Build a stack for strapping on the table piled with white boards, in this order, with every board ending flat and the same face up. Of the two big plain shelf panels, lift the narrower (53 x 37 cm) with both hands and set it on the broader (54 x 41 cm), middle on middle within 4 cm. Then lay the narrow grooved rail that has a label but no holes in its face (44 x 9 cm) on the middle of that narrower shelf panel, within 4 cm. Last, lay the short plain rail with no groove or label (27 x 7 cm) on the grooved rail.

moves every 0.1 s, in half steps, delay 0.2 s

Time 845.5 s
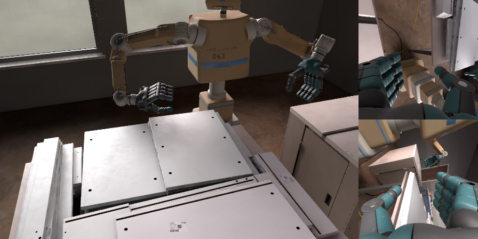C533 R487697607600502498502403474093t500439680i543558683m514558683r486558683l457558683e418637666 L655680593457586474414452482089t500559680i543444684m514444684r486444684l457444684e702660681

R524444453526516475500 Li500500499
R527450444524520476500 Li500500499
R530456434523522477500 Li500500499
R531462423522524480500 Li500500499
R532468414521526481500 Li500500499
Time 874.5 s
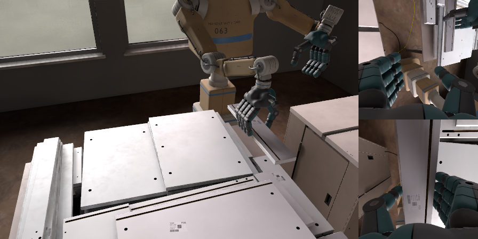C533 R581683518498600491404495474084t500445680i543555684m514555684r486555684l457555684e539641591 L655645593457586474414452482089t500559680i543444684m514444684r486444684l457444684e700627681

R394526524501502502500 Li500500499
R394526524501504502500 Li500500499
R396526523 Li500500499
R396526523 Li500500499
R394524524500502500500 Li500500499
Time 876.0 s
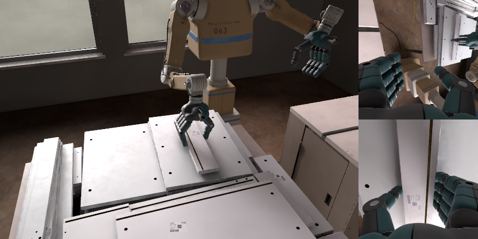C533 R519706531497600492403496478084t500445680i543555684m514555684r486555684l457555684e491662610 L655645593457586474414452482089t500559680i543444684m514444684r486444684l457444684e700627681

R497498502500502503500 Li500500499
Li500500499
Li500500499
R498494501500500500500 Li500500499
Li500500499
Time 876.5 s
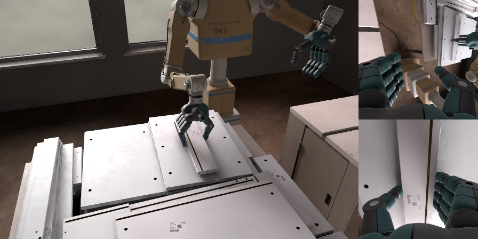C533 R518706531497600492402495478084t500445680i543555684m514555684r486555684l457555684e491662610 L656645593457586474414452482089t500559680i543444684m514444684r486444684l457444684e700627681

Li500500499
Li500500499
R500498503t500522497i500489499m500489499r500489499l500489499 Li500500499
Rt500509500i500495500m500495500r500495500l500495500 Li500500499
Rt500499500i500501500m500501500r500501500l500501500 Li500500499
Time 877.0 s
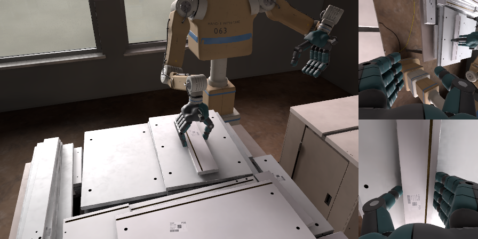C533 R518706531497600493402496478084t500445680i543555684m514555684r486555684l457555684e491662610 L655645593457586474414452482089t500559680i543444684m514444684r486444684l457444684e700627681

Rt500499500 Li500500499
Rt500499500i500502500m500502500r500502500l500502500 Li500500499
Rt500498500i500502500m500502500r500502500l500502500 Li500500499
Rt500495500i500505500m500505500r500505500l500505500 Li500500499
Rt500489500i500507500m500508500r500508500l500508500 Li500500499
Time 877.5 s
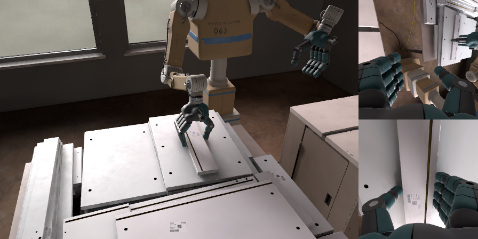C533 R519706531497600492402496478088t500443680i543557684m514557684r486557684l457557684e491662610 L656645593457586474414452482089t500559680i543444684m514444684r486444684l457444684e700627681

Rt500488500i500505500m500506500r500506500l500506500 Li500500499
Rt500489500m500503500r500503500l500503500 Li500500499
Rt500492500 Li500500499
Li500500499
Li500500499
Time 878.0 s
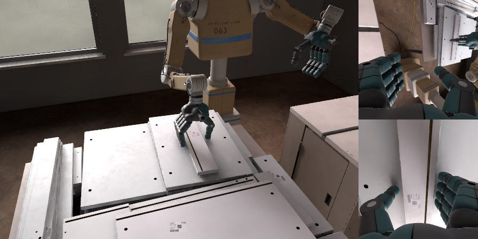C533 R519706531497600492402495478106t500431680i543563684m514563684r486563684l457563684e491662610 L655645593457586474414452482089t500559680i543444684m514444684r486444684l457444684e700627681

Rt500499500 Li500500499
Rt500501500 Li500500499
Rt500502500 Li500500499
Rt500503500 Li500500499
Rt500504500 Li500500499
R499500498t500504500 Li500500499
R500500500498500501500t500504501 Li500500499
Li500500499
Rt500504501 Li500500499
R496500501t500503500 Li500500499
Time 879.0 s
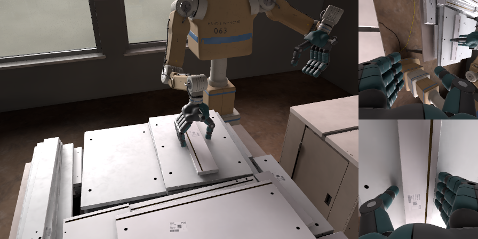C533 R519706531497600492402495478105t500433680i543563684m514563684r486563684l457563684e491662610 L656645593457586474414452482089t500559680i543444684m514444684r486444684l457444684e700627681

R494494499t500505500i500496500m500496500r500496500l500496500 Li500500499
R496476498t500509500i500491500m500491500r500491500l500491500 Li500500499
R500458490497498500500t500512500i500489500m500489500r500489500l500489500 Li500500499
R504444472492496499500t500512500i500489500m500489500r500489500l500489500 Li500500499
R509444450486492498500t500501500i500500499m500500499r500500499l500500499 Li500500499
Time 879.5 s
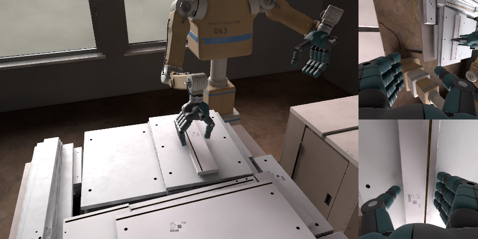C533 R519702529497600491403495478090t500440681i543556684m514556684r486556684l457556684e491661608 L655645593457586474414452482089t500559680i543444684m514444684r486444684l457444684e700627681

R520448431480490498500t500508500i500497500m500497500r500497500l500497500 Li500500499
R531460423478488497500t500503500i500496500m500496500r500496500l500496500 Li500500499
R543472421480490498500t500505500 Li500500499
R554486425483490498500t500502500i500499500m500499500r500499500l500499500 Li500500499
R566494431484490499500t500512498i500496499m500496499r500496499l500496499 Li500500499
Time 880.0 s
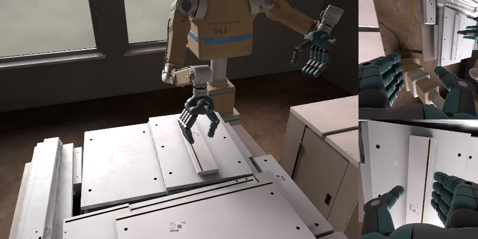C533 R526691511500597475405493471076t500447681i543549684m514549684r486549684l457549684e495655599 L655645593457586474414452482089t500559680i543444684m514444684r486444684l457444684e700627681

R573498438484488499500t500503500i500498500m500498500r500498500l500498500 Li500500499
R577496440484488499500t500508499i500496500m500496500r500496500l500496500 Li500500499
R580498443484488502500t500498500i500499500m500499500r500499500l500499500 Li500500499
R583498443484488502500 Li500500499
R582500449483486501500i500501500m500501500r500501500l500501500 Li500500499
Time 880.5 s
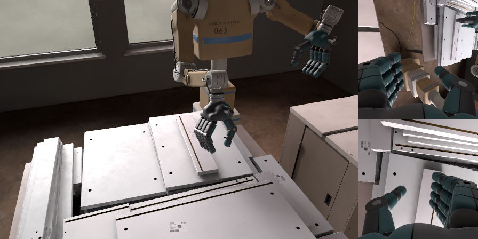C533 R546690493503593464408488462066t500454680i543546683m514546683r486546683l457546683e512649591 L656645593457586474414452482089t500559680i543444684m514444684r486444684l457444684e700627681

R584498452483486501500 Li500500499
R587498455481486502500 Li500500499
R588494457478486502500 Li500500499
R589496461478486502500 Li500500499
R590492466478486502500 Li500500499
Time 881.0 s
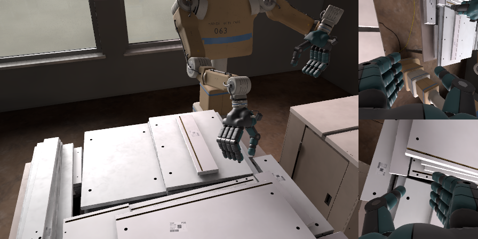C533 R569690479507587451414480453069t500451680i543546683m514546683r486546683l457546683e528640586 L656645593457586474414452482089t500559680i543444684m514444684r486444684l457444684e700627681

R588490470478486502500 Li500500499
R577490478478486502500 Li500500499
R556492487482488499500 Li500500499
R529494498 Li500500499
Li500500499
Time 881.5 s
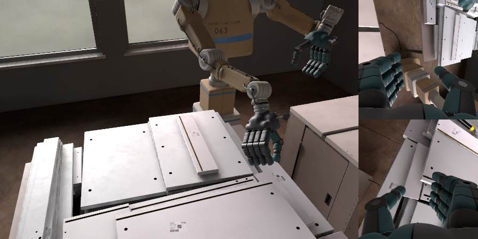C533 R591689470512577438421470447069t500451680i543546683m514546683r486546683l457546683e541629583 L656646593457586474414452482089t500559680i543444684m514444684r486444684l457444684e700627681

Li500500499
Li500500499
R496498505 L498500501i500500499
R496510505e508494491 L500512503i500500499e493526488
R495528506e507516492 L500528503i500500499e496542488
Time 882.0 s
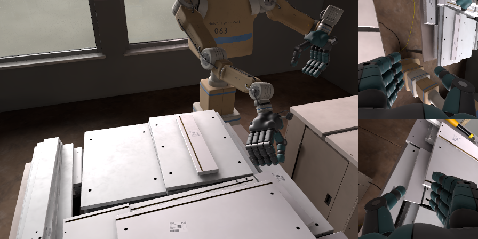C533 R592689470513576437421469447069t500451680i543546683m514546683r486546683l457546683e541628583 L655646593457586474414452482089t500559680i543444684m514444684r486444684l457444684e700627681

R493544508e507530492 L497540502i500500499e494552489
R496542505e507528492 L497542502i500500499e494554489
R496534505e507528492 L497538502i500500499e496550488
R495522506e505522494 L498526504i500500499e497538487
R495506506 Li500500499
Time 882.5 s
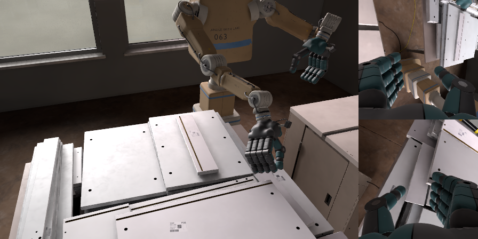C533 R592700470513576437421469447069t500451680i543546683m514546683r486546683l457546683e541639583 L655657593457586474414452482089t500559680i543444684m514444684r486444684l457444684e700638682

Li500500499
Li500500499
L498498501i500500499
Li500500499
R496498505 Li500500499
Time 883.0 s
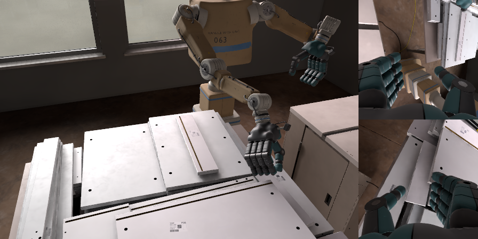C533 R592701470513576437421469447069t500451680i543546683m514546683r486546683l457546683e541642583 L656658593457586474414452482089t500559680i543444684m514444684r486444684l457444684e701639682

R495502506498500501500 Li500500499
R496506508496498501500 Li500500499
R497510510 Li500500499
R496510511497498500500 Li500500499
R496506508497500500500 Li500500499
